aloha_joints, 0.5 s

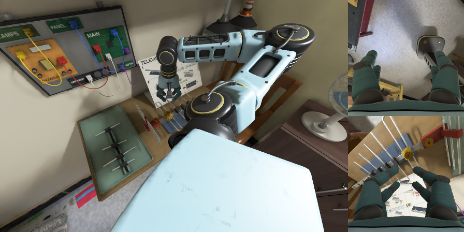R joints 66 122 -67 136 92 -80 -11, 277 -452 1019, 8 -12 -99, 88 47 1, 27, tips 19 -21 131, 19 22 131, -19 22 131, -19 -22 131. L joints -67 77 94 122 100 -115 111, 304 440 1112, 0 0 -100, 0 -100 0, 112, tips 19 66 131, 19 -66 131, -19 -66 131, -19 66 131. Torso joints 723. Base. Head -66 52. Camera 81 -68 1416, 25 -56 -79, -91 -41 0
[-1.172, 1.342, 1.642, 2.123, 1.746, -2.008, 1.929, 1.00, 0.019, 0.066, 0.131, 0.019, -0.066, 0.131, -0.019, -0.066, 0.131, -0.019, 0.066, 0.131, 1.152, 2.136, -1.171, 2.382, 1.610, -1.398, -0.185, 0.24, 0.019, -0.021, 0.131, 0.019, 0.022, 0.131, -0.019, 0.022, 0.131, -0.019, -0.022, 0.131, 0.723, 0.000, 0.000, 0.000, -1.153, 0.907]

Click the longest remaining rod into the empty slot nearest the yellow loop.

[-1.171, 1.344, 1.644, 2.121, 1.748, -2.010, 1.929, 1.00, 0.019, 0.066, 0.131, 0.019, -0.066, 0.131, -0.019, -0.066, 0.131, -0.019, 0.066, 0.131, 1.062, 1.392, -0.991, 2.342, 1.474, -1.810, 0.926, 0.24, 0.019, -0.022, 0.131, 0.019, 0.022, 0.131, -0.019, 0.022, 0.131, -0.019, -0.022, 0.131, 0.722, 0.000, 0.000, 0.000, -1.153, 0.907]
